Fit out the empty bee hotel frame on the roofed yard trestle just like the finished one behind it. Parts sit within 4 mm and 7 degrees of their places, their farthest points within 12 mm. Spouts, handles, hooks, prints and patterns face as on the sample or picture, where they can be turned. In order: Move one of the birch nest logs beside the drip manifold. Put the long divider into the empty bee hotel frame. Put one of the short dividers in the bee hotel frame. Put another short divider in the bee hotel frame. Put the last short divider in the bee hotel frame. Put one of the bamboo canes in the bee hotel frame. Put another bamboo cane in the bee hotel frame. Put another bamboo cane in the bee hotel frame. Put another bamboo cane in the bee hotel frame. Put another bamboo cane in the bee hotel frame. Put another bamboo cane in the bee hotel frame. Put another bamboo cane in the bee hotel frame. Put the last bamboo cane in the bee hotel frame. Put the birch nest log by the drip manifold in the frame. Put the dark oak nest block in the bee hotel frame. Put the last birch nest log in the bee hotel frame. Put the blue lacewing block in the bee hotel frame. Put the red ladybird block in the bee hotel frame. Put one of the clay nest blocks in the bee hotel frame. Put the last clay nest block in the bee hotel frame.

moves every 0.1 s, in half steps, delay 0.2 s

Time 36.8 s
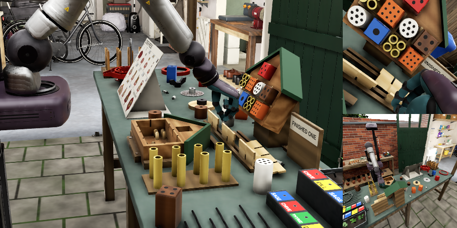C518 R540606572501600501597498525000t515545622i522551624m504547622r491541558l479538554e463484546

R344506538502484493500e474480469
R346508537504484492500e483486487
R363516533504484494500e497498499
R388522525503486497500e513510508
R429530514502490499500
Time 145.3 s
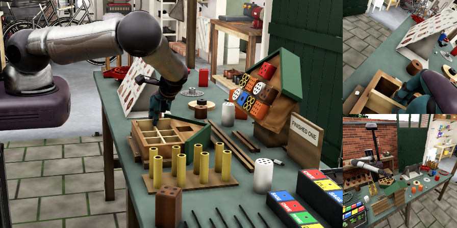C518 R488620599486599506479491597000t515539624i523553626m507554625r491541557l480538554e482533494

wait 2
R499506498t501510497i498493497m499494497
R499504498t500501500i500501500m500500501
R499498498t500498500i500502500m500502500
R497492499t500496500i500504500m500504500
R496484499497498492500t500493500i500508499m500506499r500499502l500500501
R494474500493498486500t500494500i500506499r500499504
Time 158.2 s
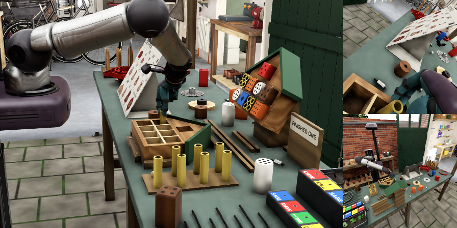C518 R495615611495600500476498597016t515530624i525560626m507561625r490543556l478542551e486524509

hold
hold
R497496499t501506499i499495499m500498500
R497494499t499500500i500499500m500499500
R497484499t500498500i500502500m500502500
R499476498t500496500i500504500m500504500
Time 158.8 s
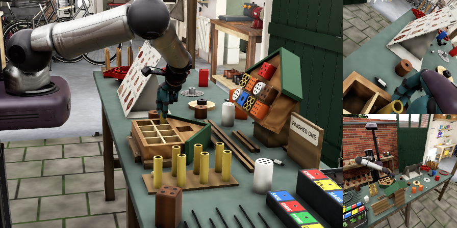C518 R495616611495600501476498597016t515530624i525561626m507561625r490543556l478542551e486525509

R499468496t501491500i500513499m500511500r500499502l500499501
R499464490500502500500t500485500i499518499m500516500r500497503l500500503e490488482
R503458465500504500500t500490500i499513499m500512500r500498506l500499503e479482463
R508456432500506500500r500499504l501498506e464478434
R512464390499508498500i499501500r500500503e445478405
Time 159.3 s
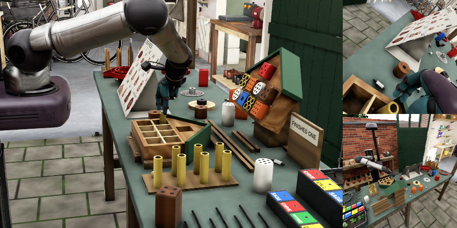C518 R495611610495600501477498597037t515520625i525573626m507572625r490541558l478541552e485522508

R516476359499510498500r500500502l500500503
R517484343499512498500r500500502l500500502
R519486336499512498500r500500502
R519486336499510498500r500500502
R519488336499510496500r500500502
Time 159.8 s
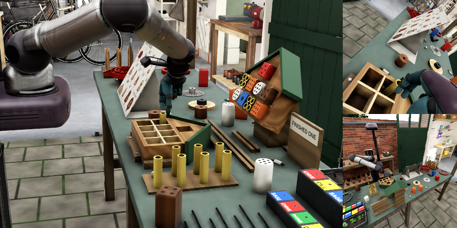C518 R498604587497600501483499599049t515515625i524579625m507578625r490540563l478540558e473518487

R518488339499510498500e399512412
R517490343499512498500e404514426
R516496359497510499500e418516442
R513502379497510499500
R509512416
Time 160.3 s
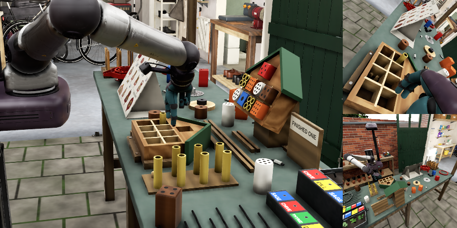C518 R503602551499600501492499600049t515515625i524579625m507578625r490540565l479539559e450519466

R504516452497506499500
R502514480
R500508494
hold
hold
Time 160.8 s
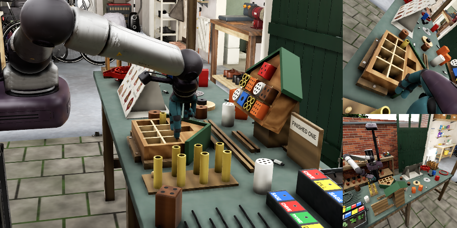C518 R505604533500600500497500600049t515515625i524579625m507578625r490540566l479539559e441522460

hold
hold
hold
R497498503
R498498505
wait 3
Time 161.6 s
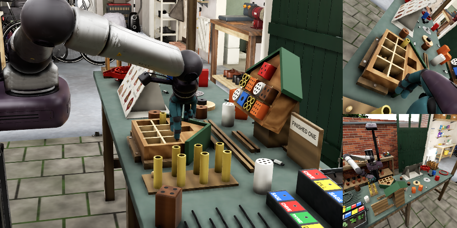C518 R505604533500600500497500600049t515515625i524579625m507578625r490540566l479539559e441522460

R498510501t500506500i500495500m500495500
R498524501
R498544501i500495500m500495500
R498556501t500505500i500495500m500495500
R496554499t500505500i500495500m500495500
R496542501t500505500i500495500m500495500
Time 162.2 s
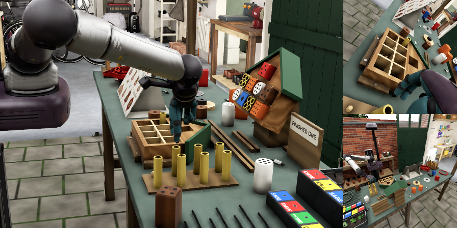C518 R505608533500600500497500600039t515520625i524574625m507573625r490540566l479539559e442524460

R498524501t500505500i500495500m500495500
R498510501t500506500i500495500m500495500
Rt500506500i500495500m500495500
Rt500506500i500494500m500495500
Rt500503500i500494500m500497500
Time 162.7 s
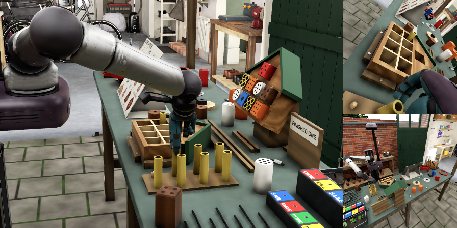C518 R505617533500600500497500600024t515527625i524566626m507566625r490540566l479539559e445528459

Rt500503499i500499499m500499499
Rt500508498i499498499m500497499
R498498501t501513496i499497498m499495498r500500497l500500498
R498486501t501514496i499494499m499494498l501500497
R498468501500498500500i499494498r500500497
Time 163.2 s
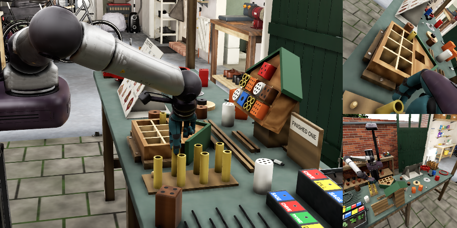C518 R505617533500600500497500600018t515530625i524563625m507563626r490540566l479539559e445528459

R498438501i499493498m500493497r500500497l501501498e483476500
R498412505500496500500r500500497l500500498
R493394524500496500500l500500498
R486394550500494500500r500500497l500500498
R476422593500492500500
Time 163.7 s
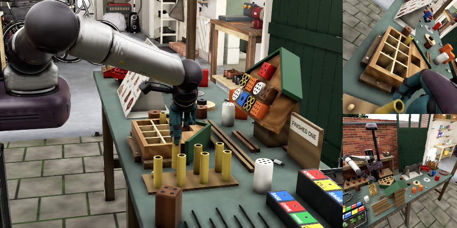C518 R505608533500600500496500600016t515532625i524563625m506563625r490540561l479540555e442524460

R467452630500490500500r500501498l500501498
R463476655500488500500
R462484664502488499500e581472567
R460486664502490499500r499501499l500501499e585476578
R458486663502490499500
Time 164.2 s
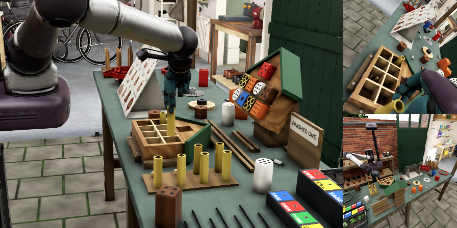C518 R501592554500600499490501599016t515532625i524563625m506563625r491541558l479541553e448512468

R459486661500490500500
R460488658500490500500r500501499l500500499
R464492644502490499500
R469500623502490499500
R479510584
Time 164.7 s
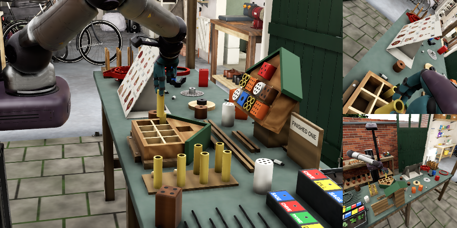C518 R492589590500600499482501598016t515532625i524563625m506563625r490541557l478542552e466506489

R486516550502496499500
R492514520
hold
hold
R499500498
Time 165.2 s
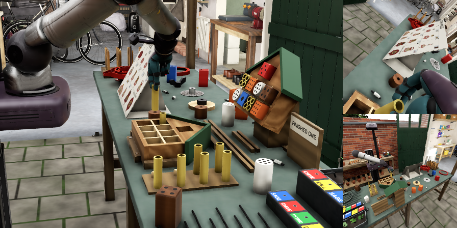C518 R488591609500600500477500597016t515532625i524563625m506563625r490542556l478541551e475505504

hold
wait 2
R499498496
hold
R499498496
hold
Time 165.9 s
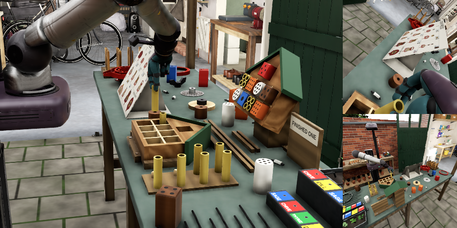C518 R488592609500600500477500597016t515532625i524563625m506563625r490542556l478541551e475505504

hold
R499510496502500499500
R498520494t500512496r500501500
R502532495
R506538500502500499500
R507544502
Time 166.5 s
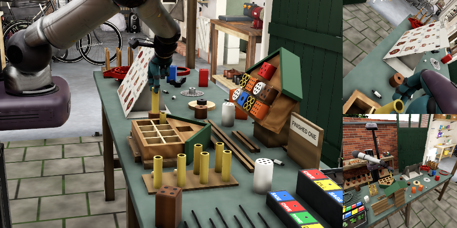C518 R488594608500600501477499597016t515531624i524563625m506563625r490542556l478541551e476506504

R504548501
R499546503
R493544505
R493542505e517524511
R494540502e515526507
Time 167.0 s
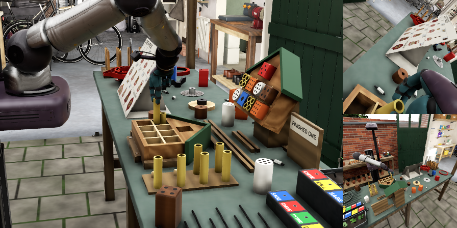C518 R489604608500600502477499597016t515531624i524562625m506563625r490543556l478541551e479511505

R496540499
R497538499
R499536498
R499530498
R499520498
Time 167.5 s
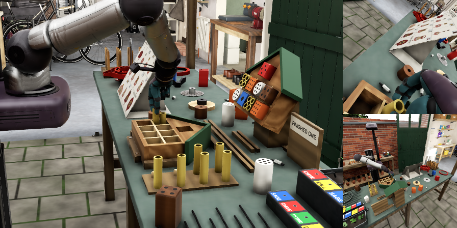C518 R489613609500600501477499597016t515531624i524562625m506563625r490543556l478541551e483517508

hold
hold
hold
R497496499t500509498i499495499m500495498
R499492498t500503499i500498499m500498499
R499484498t500499500i500501500m500501500
